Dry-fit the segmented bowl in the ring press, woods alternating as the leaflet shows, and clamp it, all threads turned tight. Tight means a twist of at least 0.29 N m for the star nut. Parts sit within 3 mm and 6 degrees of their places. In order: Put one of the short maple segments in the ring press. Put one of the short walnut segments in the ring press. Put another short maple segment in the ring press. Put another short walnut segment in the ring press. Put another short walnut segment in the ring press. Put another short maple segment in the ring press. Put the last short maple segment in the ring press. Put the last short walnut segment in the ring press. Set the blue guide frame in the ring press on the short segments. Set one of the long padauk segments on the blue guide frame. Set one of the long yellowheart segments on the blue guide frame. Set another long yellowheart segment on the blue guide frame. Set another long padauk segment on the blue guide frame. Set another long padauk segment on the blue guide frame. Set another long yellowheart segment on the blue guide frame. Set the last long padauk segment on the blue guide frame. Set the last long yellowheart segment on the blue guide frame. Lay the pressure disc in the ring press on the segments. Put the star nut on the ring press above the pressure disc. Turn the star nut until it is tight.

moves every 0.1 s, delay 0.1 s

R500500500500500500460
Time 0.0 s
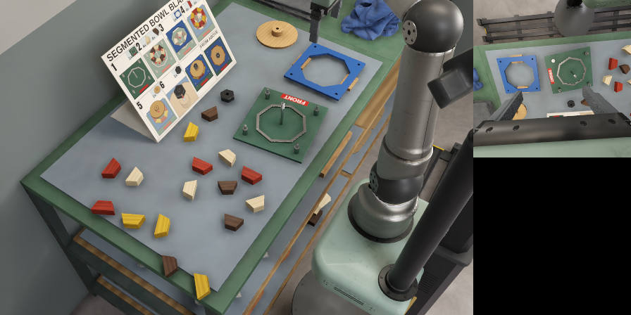C553 R555707514500600500445500416110e584639429

R492500496500501500460
R480500490500503500460
R465500483500506500471
R453500477500508500500
R446500473500510500500
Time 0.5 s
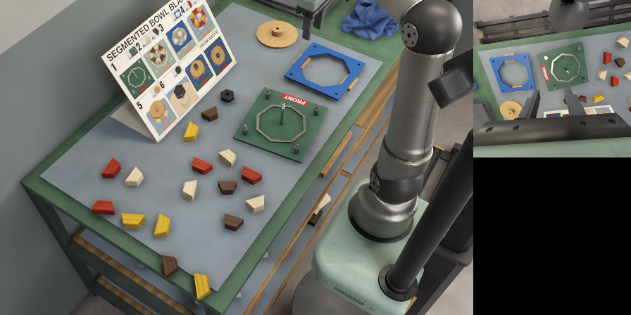C553 R544707509500600500440500420045e583639428

R443500472500511500500
R443500472500512500500
R443500472500513500500
R443500472500514501500
R443500472500514501500
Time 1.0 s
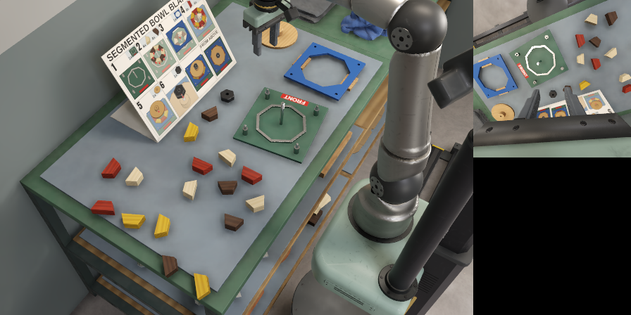C553 R509707491501600500422501438045e576640431

R443500473500515501500
R443500472499516501500
R443500472499516500500
R443500472500516500500
R443501472500516501500
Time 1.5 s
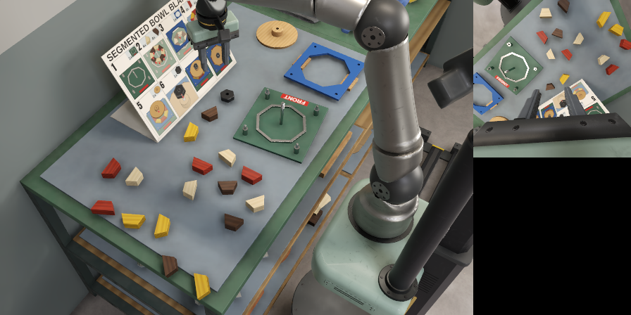C553 R481707477501600500408501461045e564644437

R444501472500516501500
R444504473500516500500
R444510473500516500500
R447520474500515501500e456528502
R452531476500515501500
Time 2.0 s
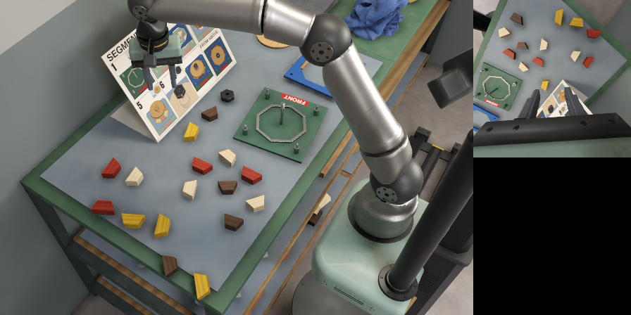C553 R451710462501600500400501490045e540655440

R459542481500515501500
R466550484500515501500
R474555488500515501500
R480559490500514500500
R485561493500513500500
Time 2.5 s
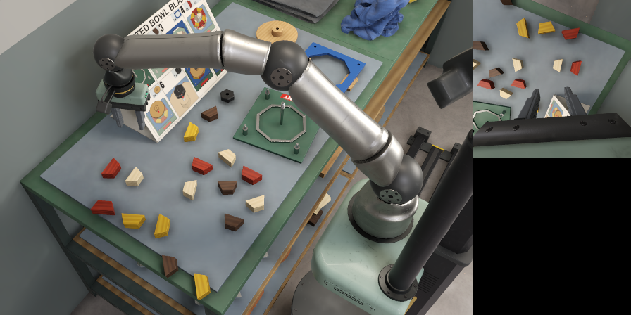C553 R431735452500600500402501519045e522670439

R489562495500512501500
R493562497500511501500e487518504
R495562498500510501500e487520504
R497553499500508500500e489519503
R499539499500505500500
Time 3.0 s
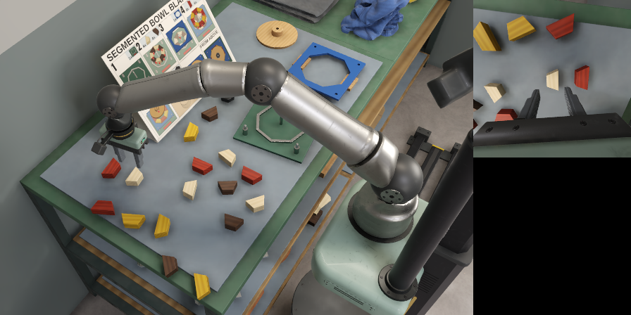C553 R427772450501600500408501540045e511684439

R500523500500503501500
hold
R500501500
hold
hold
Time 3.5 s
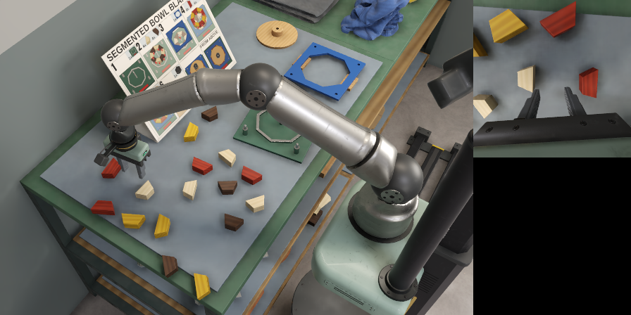C553 R426778450500600500410500543045e510686440

R501499500
R504495495500502500500
R509491489500505500500
R515492480500509500500
R520498475500512500500
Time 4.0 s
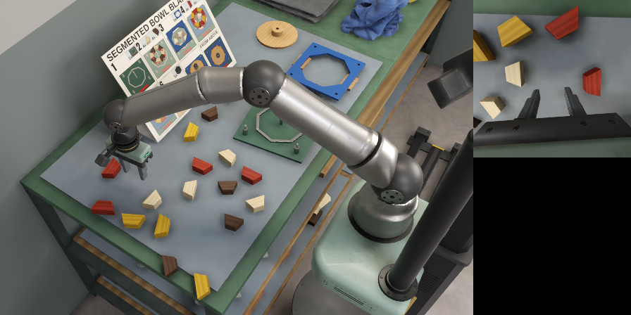C553 R430775445500600499413500550045e513680437

R517505478500509500500
R511509486500505499500
R504507494500503499500
R501502498
hold
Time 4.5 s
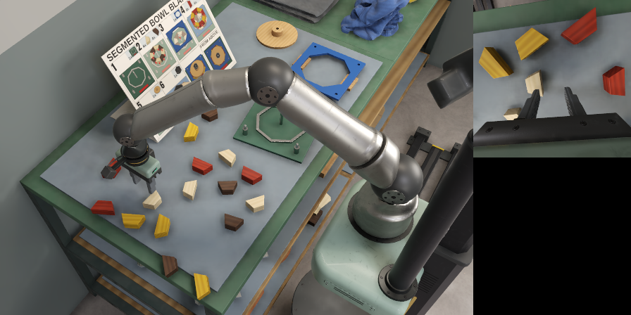C553 R436777438500600500419500558045e515676433

hold
R506495492500499500500
R512491485
R513497482
R511507485500499500500
R507507490
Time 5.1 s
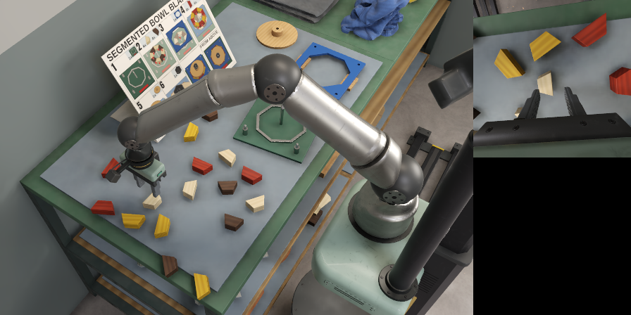C553 R440776433500600500418500558045e518671431

hold
hold
hold
R500506500
R499512500
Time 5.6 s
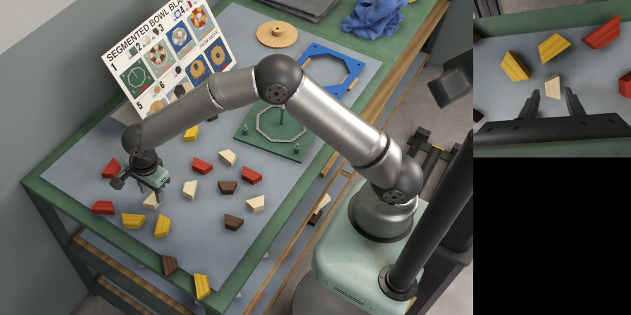C553 R441777430500600500418500557045e518671430

R499514500
R499511500
R500508500
R500506500
hold
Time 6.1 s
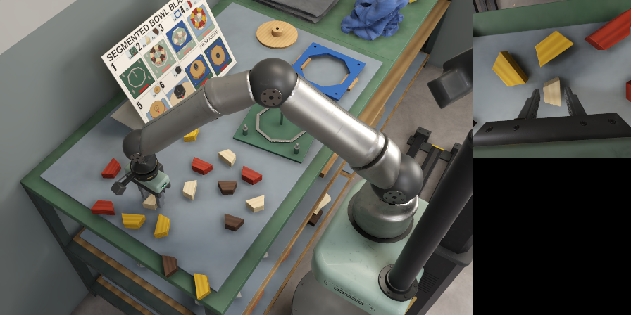C553 R441783431500600500418500557045e516674430

hold
hold
R500500500500501500474
hold
R500500500500500500500
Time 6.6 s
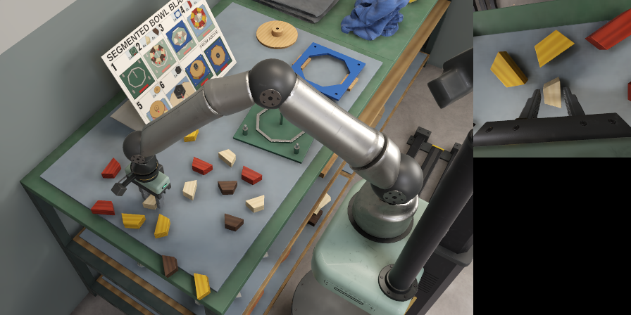C553 R441784431500600500418500557029e516674430

hold
R500493500
R501482501e507492503
R508472508500501500500
R519467519500502500500
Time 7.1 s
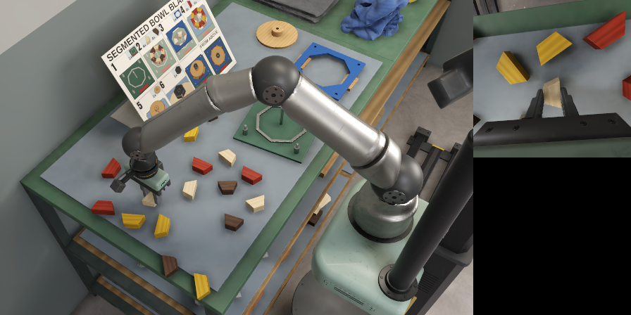C553 R442777432500600500418500558029e519670431

R529469528500502500500
R537478535500503499500
R540487539500503499500
R541493540500503499500
R542496540500504500500
